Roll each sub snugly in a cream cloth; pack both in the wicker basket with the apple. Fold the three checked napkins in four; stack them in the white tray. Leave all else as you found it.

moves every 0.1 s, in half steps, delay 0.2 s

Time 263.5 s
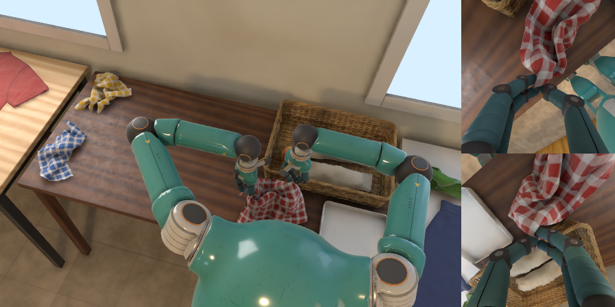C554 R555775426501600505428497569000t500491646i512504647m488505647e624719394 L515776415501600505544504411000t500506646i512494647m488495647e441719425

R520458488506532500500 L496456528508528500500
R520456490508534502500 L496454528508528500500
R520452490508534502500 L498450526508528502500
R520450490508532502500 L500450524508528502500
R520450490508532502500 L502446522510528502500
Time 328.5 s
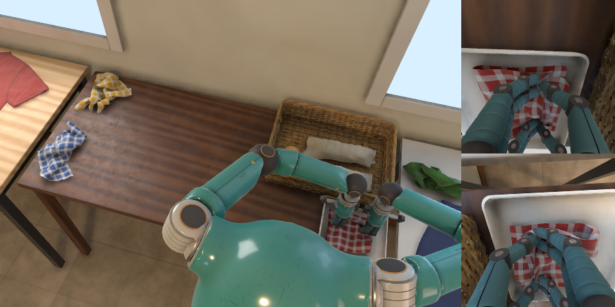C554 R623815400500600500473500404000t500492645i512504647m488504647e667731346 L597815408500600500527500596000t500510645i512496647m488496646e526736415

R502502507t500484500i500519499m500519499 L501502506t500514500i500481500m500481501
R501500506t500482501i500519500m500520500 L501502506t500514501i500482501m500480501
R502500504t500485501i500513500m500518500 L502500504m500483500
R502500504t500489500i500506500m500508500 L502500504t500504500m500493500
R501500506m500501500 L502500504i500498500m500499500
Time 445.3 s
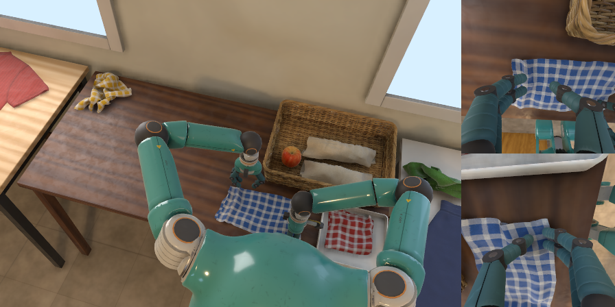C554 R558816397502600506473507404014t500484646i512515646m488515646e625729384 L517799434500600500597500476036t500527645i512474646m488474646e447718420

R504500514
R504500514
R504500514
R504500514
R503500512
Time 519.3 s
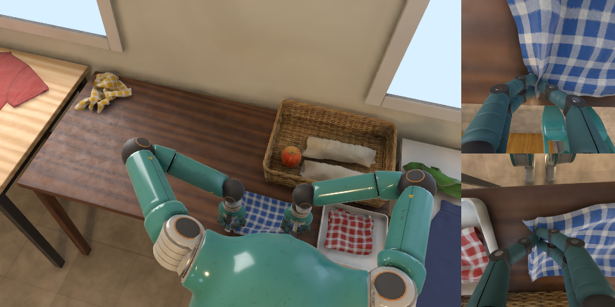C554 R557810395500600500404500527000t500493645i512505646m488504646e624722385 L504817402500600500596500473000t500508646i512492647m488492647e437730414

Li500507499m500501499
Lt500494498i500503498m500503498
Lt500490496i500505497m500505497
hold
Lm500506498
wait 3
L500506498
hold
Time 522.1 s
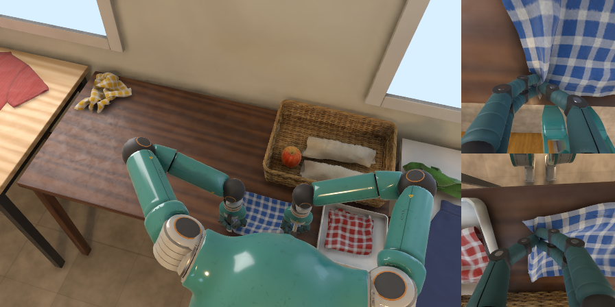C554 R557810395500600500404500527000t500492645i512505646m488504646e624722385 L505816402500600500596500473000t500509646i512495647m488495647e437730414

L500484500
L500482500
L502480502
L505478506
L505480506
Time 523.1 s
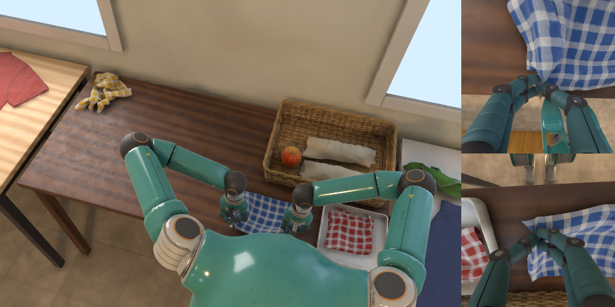C554 R557810395500600500404500527000t500492645i512505646m488504646e624722385 L506808404500600500596500473000t500508646i512495647m488495647e437724415

hold
R500496502 L500496502
R502488504 L501488506
R505478508 L501478512
R509470515 L500466518
R510462519 L500460522
R510460519 L502458524
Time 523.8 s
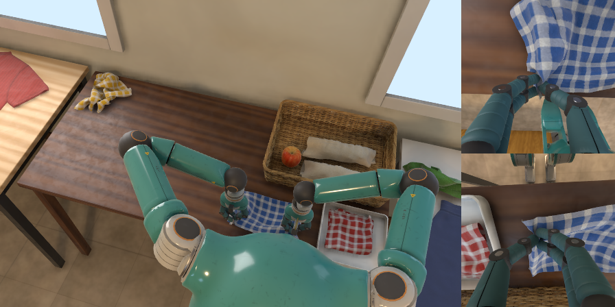C554 R558807397500600500404500527000t500493645i512505646m488504646e625720385 L506805405500600500596500473000t500508646i512495647m488495647e436723415

R510460519 L502458526
R512460521 L502458526
R510460521 L504458526e500468500
R512460521 L504458526
R512458521 L504458526
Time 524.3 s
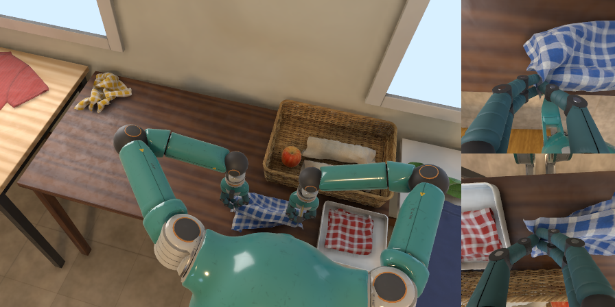C554 R561796402500600500404500527000t500493645i512505646m488504646e628713383 L506793412500600500596500473000t500508646i512495647m488495647e435715414

R512454523e505466492 L504454528
R512452523 L504452528
R512452523t500505498 L504452528
R512456523 L503456530
R512462523m500495498 L505460533
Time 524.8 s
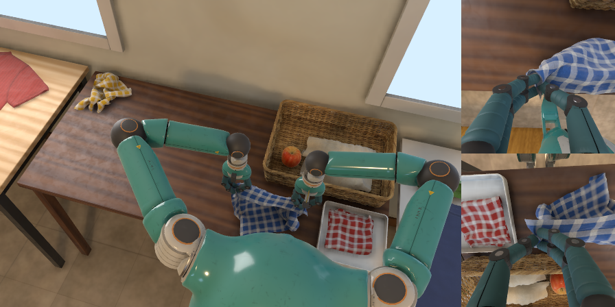C554 R564784408500600500404500527000t500493645i512506646m488504647e630705381 L507781419500600500596500473000t500509646i512495647m488495647e435708414

R512470525i500495498 L507468533
R512482529 L509482535
R511494531 L509494537
R511504535 L509502539
R513510539 L510508543
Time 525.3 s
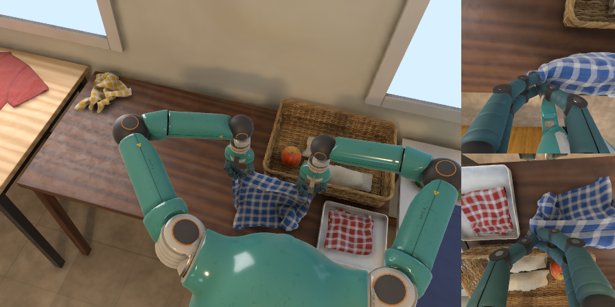C554 R566776415500600500404500527000t500493645i512506646m488504647e631701380 L509772428500600499596499473000t500509646i512495647m488495647e437704414

R512518543 L512518545
R512522541 L510522543
R511522533 L509522537
R508516523502500498500 L506516527e515502507
R505510510e494498503 L501510512
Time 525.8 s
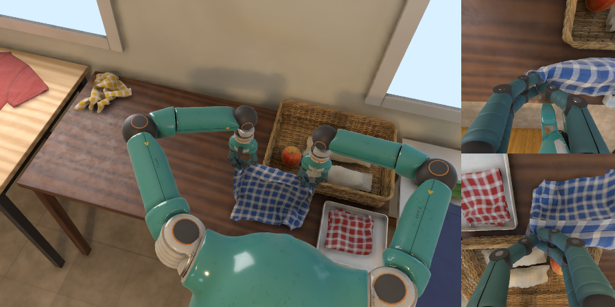C554 R569778424499600499404500527000t500493645i512506646m488504647e629705382 L512775438500600499596500473000t500509646i512495647m488495647e442707417

hold
hold
hold
hold
E496491
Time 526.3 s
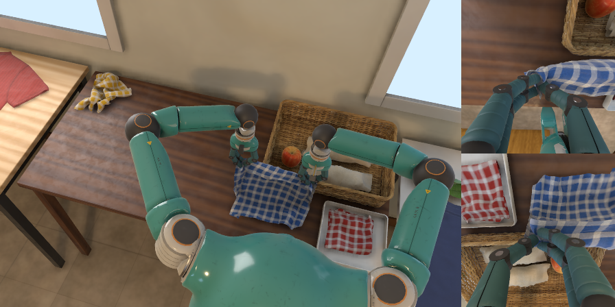C554 R570780427500600500404500527000t500493645i512506646m488504647e628705383 L513777442500600500596499473000t500509646i512495647m488495647e443707418

E487474
E479459
E480460
hold
hold
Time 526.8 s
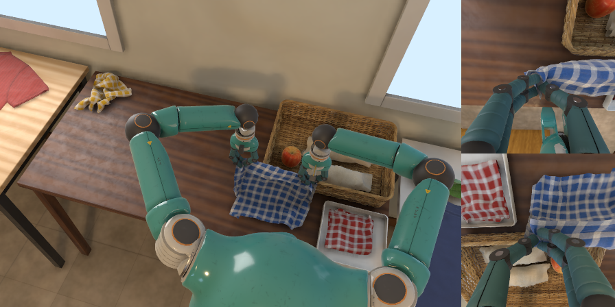C554 R570780427500600500404500527000t500493645i512506646m488504647e628705383 L513777442500600500596499473000t500509646i512495647m488495647e443707418

hold
hold
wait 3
R500492496 L496492496
R498480492 L494480492
R496466486 L492466488
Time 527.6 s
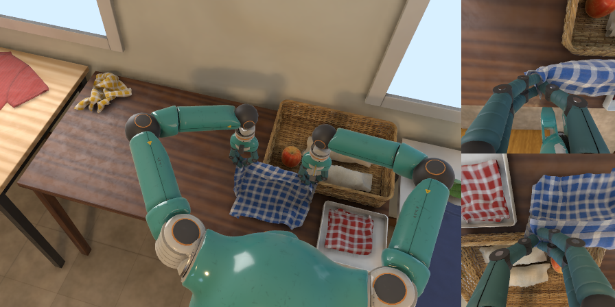C554 R570780427500600500404500527000t500493645i512506646m488504647e628705383 L513777442500600500596499473000t500509646i512495647m488495647e443707418

R494456480 L490458484
R492452480 L488452482
R492454480 L486452480
R492454480 L484452482
R490454478 L484452482
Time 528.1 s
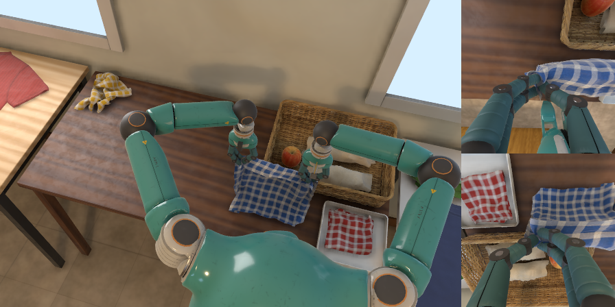C554 R568771424500600500404500527000t500493645i512507646m488504647e629700381 L511768438501600500596499473000t500509646i512495647m488495647e441703416

R488452480e498468492 L484454480
R488452480e496468492 L484454480
R486454480e496470492 L484454480
R484456480 L482454482500500502500
R482456480 L482456482
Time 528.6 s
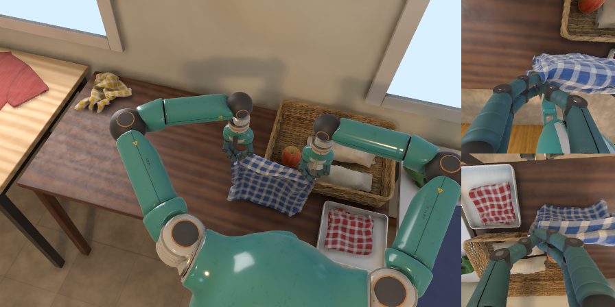C554 R566758418500600500404500527000t500493645i512503645m488505647e629693379 L507755433501600500596499473000t500509646i512496647m488495647e436697412

R482454482 L480454482
R480454482 L478456480
R478458482 L478458482
R482466484 L482466486
R486476490 L486476490
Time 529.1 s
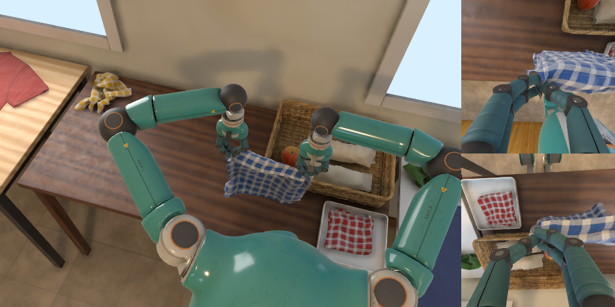C554 R561746413500600500404500527000t500493645i512503645m488505647e627686377 L502743428500600500596500473000t500509646i512496647m488495647e431692407

R494488494 L492488494
L498496498
hold
hold
hold
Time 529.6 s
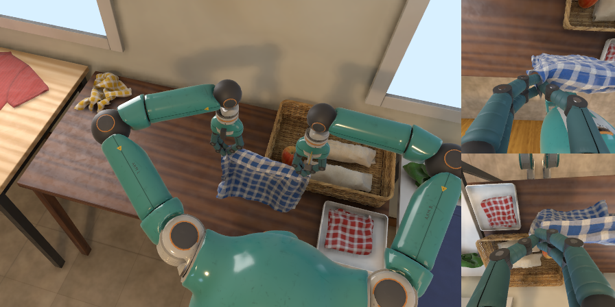C554 R558741410500600500404500526000t500493645i512503645m488505647e625683377 L499737425500600500596500473000t500509646i512496647m488495647e429690405

E502493
E507472
E514444
E518426
E518429
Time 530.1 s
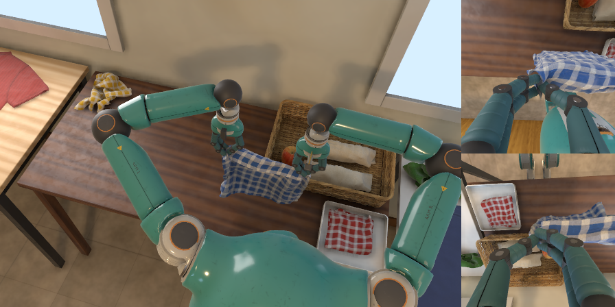C554 R558741410500600500404500526000t500493645i512503645m488505647e625683377 L499737425500600500596500473000t500509646i512496647m488495647e429690405

E512452
hold
hold
hold
hold
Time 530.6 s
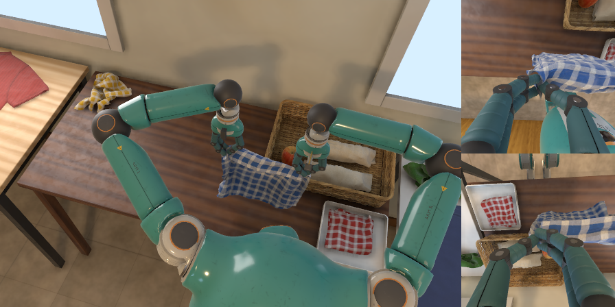C554 R558741410500600500404500527000t500493645i512503645m488505647e625683377 L499737425500600500596500473000t500509646i512496647m488495647e429690405

hold
hold
hold
hold
hold
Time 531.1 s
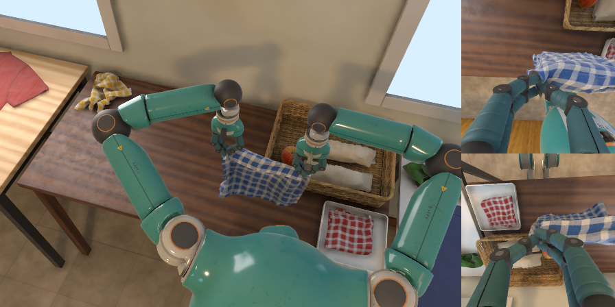C554 R558741410500600500404500527000t500493645i512503645m488505647e625683377 L499737425500600500596500473000t500509646i512496647m488495647e429690405

hold
hold
hold
hold
hold
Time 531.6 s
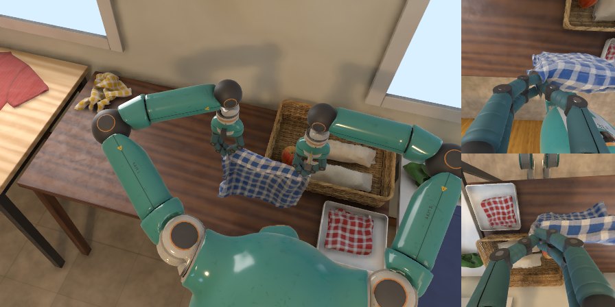C554 R558741410500600500404500527000t500493645i512503645m488505647e625683377 L499737425500600500596500473000t500509646i512496647m488495647e429690405

hold
hold
hold
hold
hold
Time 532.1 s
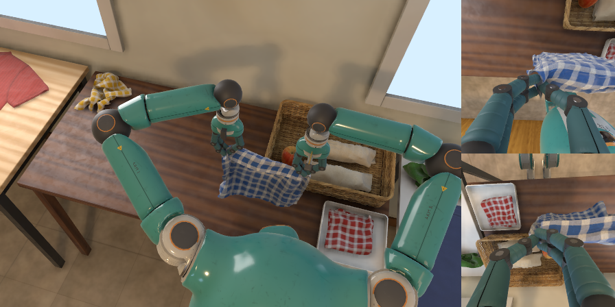C554 R558741410500600500404500527000t500493645i512503645m488505647e625683377 L499737425500600500596500473000t500509646i512496647m488495647e429690405

hold
hold
hold
R498500500
R498500502 L502502500
R496500502
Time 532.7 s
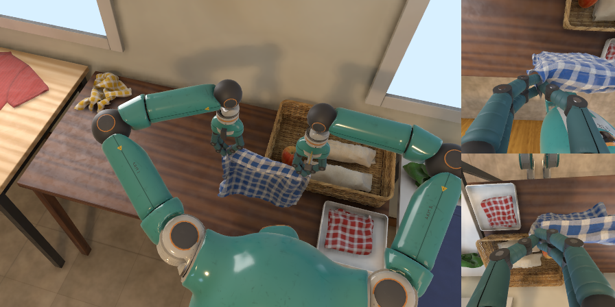C554 R558741410500600500404500527000t500493645i512503645m488505647e625683377 L499737425500600500596500473000t500509646i512496647m488495647e429690405

L504502498
hold
hold
hold
hold
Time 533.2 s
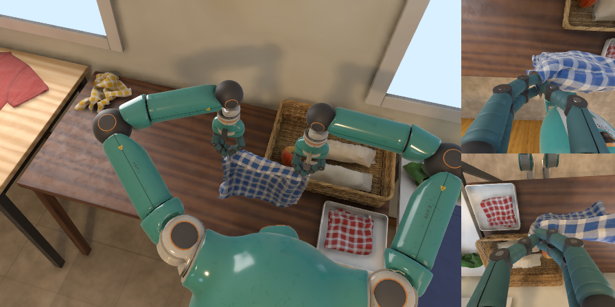C554 R557741411500600500404500527000t500493645i512503645m488505647e624683378 L500738425500600500596500473000t500509646i512496647m488495647e429690405

B500502500
B501505500
B501509500
B502513500
B503517500
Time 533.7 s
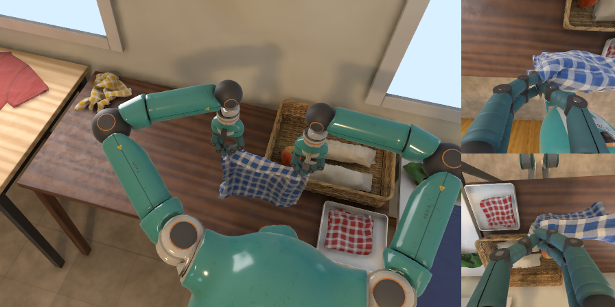C554 R556741411500600500404500527000t500493645i512503645m488505647e623683378 L499738425500600500596500473000t500509646i512496647m488495647e429690406

B503521499
R498500502 B503525499
B504528499
B505530500
B505533500
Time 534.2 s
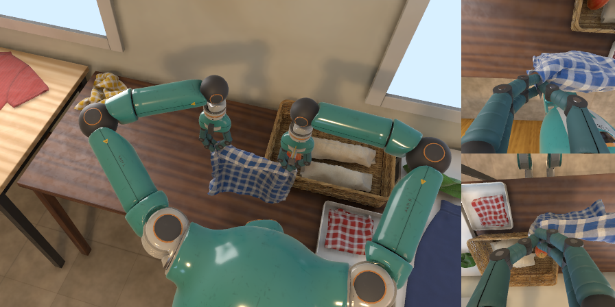C554 R546741415500600500404500527000t500493645i512503645m488505647e615683382 L489738430500600500596500473000t500509646i512496647m488495647e420690410

B505535499
B505536499
B505537499
B505539500
B506539499
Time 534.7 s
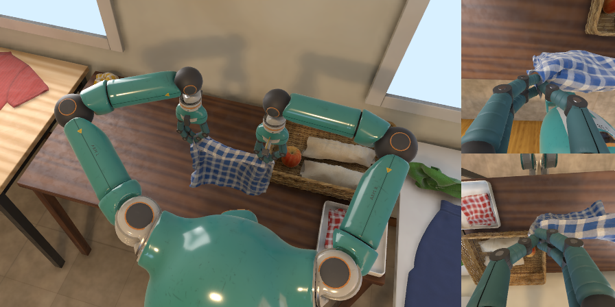C554 R531741422500600500404500527000t500493645i512503645m488505647e598683389 L474738437500600500596500473000t500509646i512496647m488495647e403690417

B506539499
B505538499
B505537500
B505535500
L500500500 B505533499
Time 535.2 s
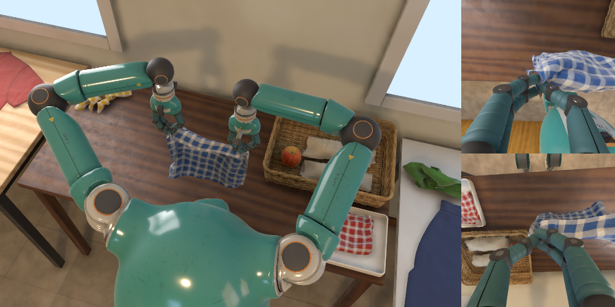C554 R510741431500600500404500527000t500493645i512503645m488505647e579683397 L453738446500600500596500472000t500509646i512496647m488495647e384690426

B504530499
B504528499
B504525500
B503522500
B502518500
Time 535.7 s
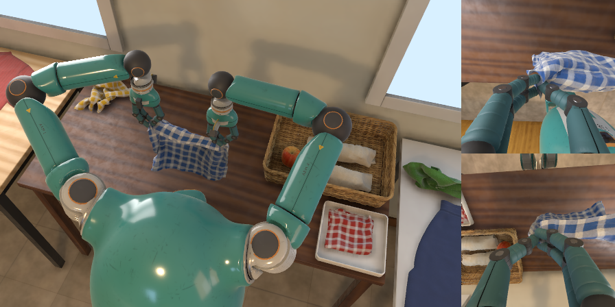C554 R495741438500600500404500527000t500493645i512503645m488505647e563683403 L438738453500600500596500472000t500509646i512496647m488495647e368690433

B502514500
B502510500
B501506500
hold
hold
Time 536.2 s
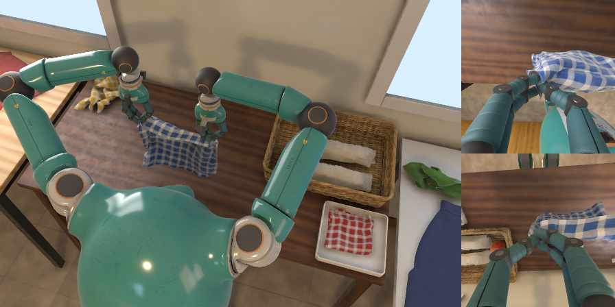C554 R487741441500600500404500527000t500493645i512503645m488505647e554683407 L430738456500600500596500472000t500509646i512496647m488495647e360690437

hold
hold
hold
hold
hold
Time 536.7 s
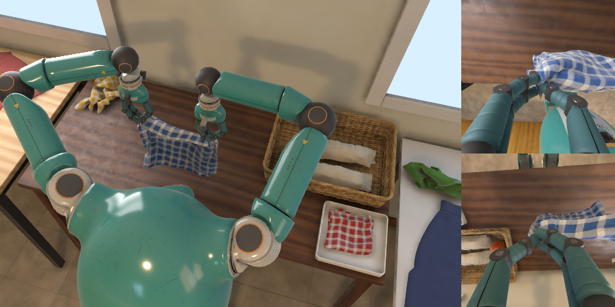C554 R487741441500600500404500527000t500493645i512503645m488505647e554683407 L430738456500600500596500472000t500509646i512496647m488495647e359690437

hold
hold
hold
hold
hold
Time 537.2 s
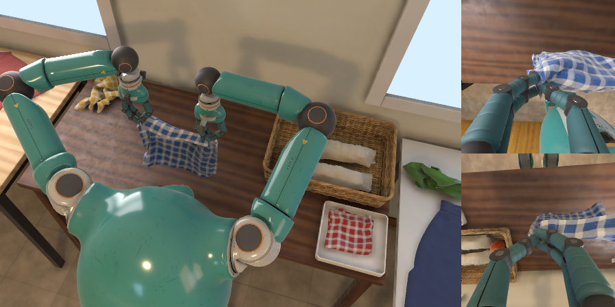C554 R487741441500600500404500527000t500493645i512503645m488505647e554683407 L430738456500600500596500472000t500509646i512496647m488495647e359690437

hold
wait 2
R513500517502500500500 L513500517502500500500
R527500538504500498500 L525500538504500498500
R541504561508500497500 L541504559508500497500
R550506574510500497500 L550506574510500497500
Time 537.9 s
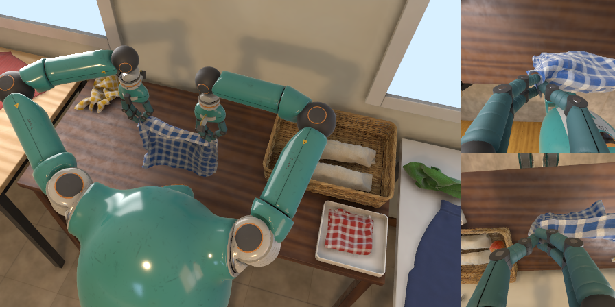C554 R488740442500600501404500527000t500493645i512503645m488505647e554683407 L431738457500600500596500472000t500509646i512496647m488495647e360690438

R552506576510500497500 L552506576510500497500
R551508572510500497500e504508500 L549506572512498497500
R545510566510498497500 L545508566512498497500
R539510559512498497500 L541510559512500497500
R536514551512500497500 L536514551512500497500
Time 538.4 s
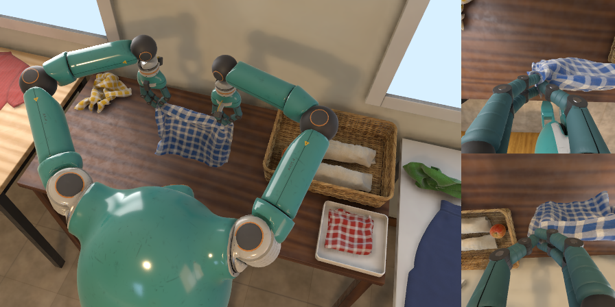C554 R501742461503600508404500527000t500493645i512503645m488505647e556687408 L443739476502600508596500473000t500509646i512496647m488495647e373692445

R531512545512500497500 L531514543512500497500
R523512536510500497500 L523514534510500497500
R518514525510500497500 L518514525510500495500
R513516515510500497500 L513516515510500497500
R508518507 L508518507508500499500e500500500
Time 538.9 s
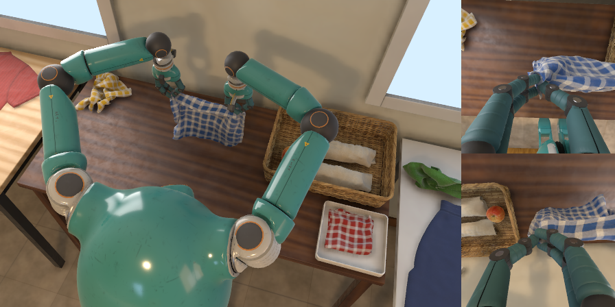C554 R509745473505598518404500527000t500493645i512503645m488505647e557690408 L452742488504598517596501473000t500509646i512496647m488495647e382695449

R504522502504500500500 L504522502
R502526502 L502524502
R502528502 L502530502
R502530500e502508502 L504530502
R502528500e502506502 L502528500
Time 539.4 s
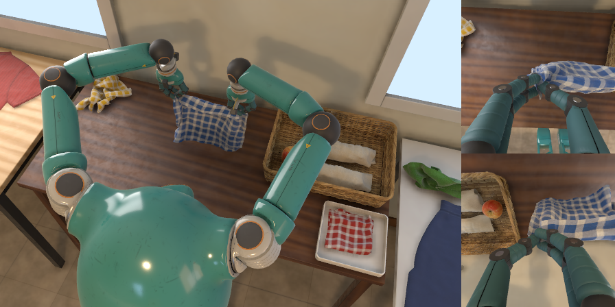C554 R512750477506597524404500527000t500493645i512503645m488505647e559693408 L455748491506597523596500473000t500509646i512496647m488495647e382696450

R502524498 L500526498
R499520490498500500500 L499520490
R496514480 L496514480498500500500
R493512465496500502500 L491512465496500500500
R489514455 L489512455496500500500
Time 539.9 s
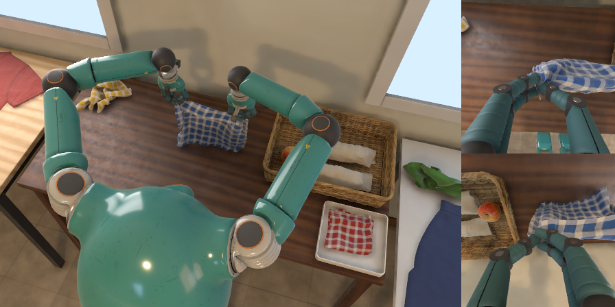C554 R512758476506597523404500527000t500493645i512503645m488505647e560695409 L455755491506597523596500473000t500509646i512496647m488495647e382700451

R488514451496500502500 L488514449496500502500
R488516451 L486516449496498502500
R488522453496500502500 L486522451496498502500
R487528457494500502500e506502494 L487528455494500502500
R487536457492500501500 L487536457492500501500
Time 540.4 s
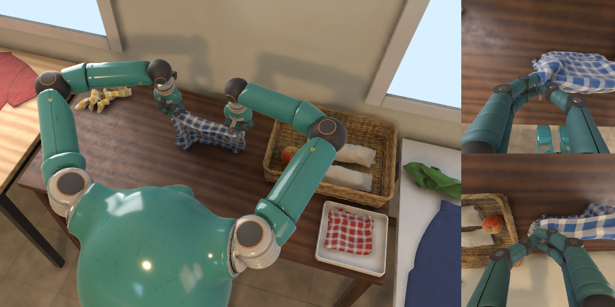C554 R510761465505598520404500527000t500493645i512503645m488505647e564696406 L452759479506598520596500473000t500509646i512496647m488495647e377701449

R487540457494500502500 L487540457494500502500
R487548455494500502500 L487548455494500502500
R487546457494500502500 L487546455494500502500
R487546455492500503500 L487546455492500501500e490512499
R489544455 L487546455494500502500
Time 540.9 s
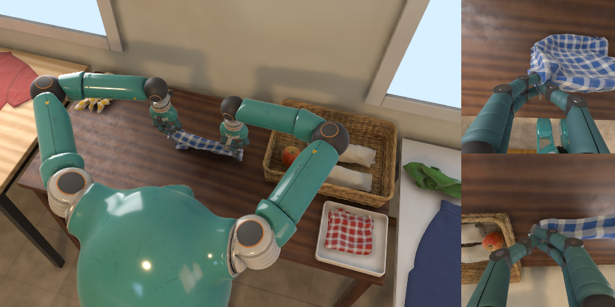C554 R506771453504599515404500527000t500493645i512503645m488505647e566699405 L449769467504599515596500474000t500509646i512496647m488495647e373704448

R489544457494500502500 L487546455494500502500
R487542457494500502500e498516504 L487544455494500502500
R487544457494500502500 L487546455494500502500
R489544457494500502500 L487548455494500502500
R489544459494498502500 L487546457494502502500
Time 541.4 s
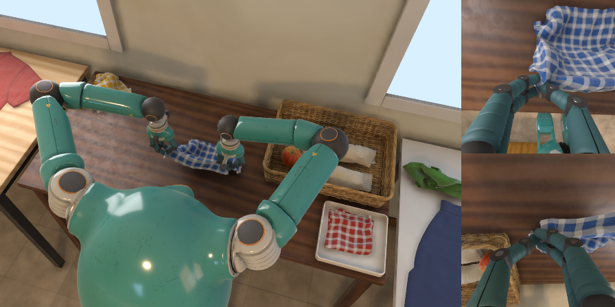C554 R503784441503599510404500527000t500493645i512503645m488505647e567705406 L446781455503599510596500474000t500509646i512496647m488495647e371709448

R489542459494500502500 L489544457494502502500
R489538461496500502500 L489542459494500502500
R489536463496500502500 L489540463
R491534467496500502500 L489536465496500502500
R493532467496500502500 L491536467
